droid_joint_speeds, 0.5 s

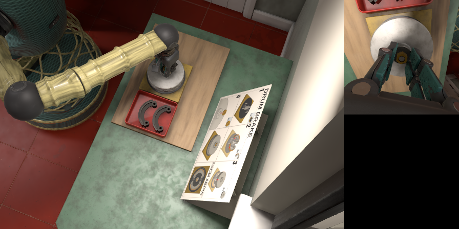R joints 124 23 68 99 -60 -79 -10, 697 38 124, 0 1 -100, -98 21 0, 27. Torso joints 437. Camera 1115 -612 1766, -17 29 -94, 85 53 1

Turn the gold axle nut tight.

[-0.21, 0.05, 0.27, -0.01, -0.18, -0.21, -1.91, 0.76, 0.000]
